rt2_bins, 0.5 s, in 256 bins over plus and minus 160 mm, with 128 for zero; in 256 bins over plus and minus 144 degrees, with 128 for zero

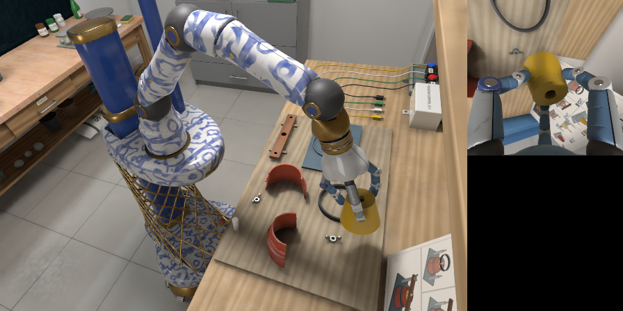R 694 65 1019, 40 5 -92, 91 12 40, 59, tips 0 -35 146, 34 19 146, -34 19 146. Base. Camera 814 -357 1572, -54 46 -70, 73 68 -12

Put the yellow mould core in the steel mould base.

0 67 210 151 128 128 138 175 128 128 128 128 129 128 129 129 128 128 128 128
